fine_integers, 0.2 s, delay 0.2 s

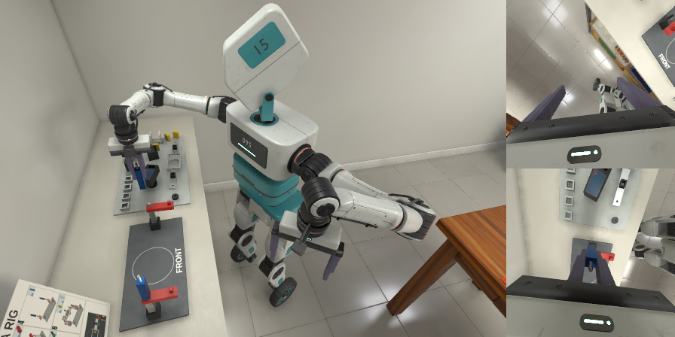R 475 -237 275, 1 -1 -100, -89 45 -2, 22. L 316 415 348, 0 0 -100, 48 -88 0, 128. Base. Camera 654 583 989, -51 -54 -67, -76 65 4
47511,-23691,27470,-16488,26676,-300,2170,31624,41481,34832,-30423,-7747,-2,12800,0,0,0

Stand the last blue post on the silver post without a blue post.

47595,-20088,26750,-16445,26609,-245,51,31608,41458,34836,-30433,-7752,-4,12800,-7,2,-1
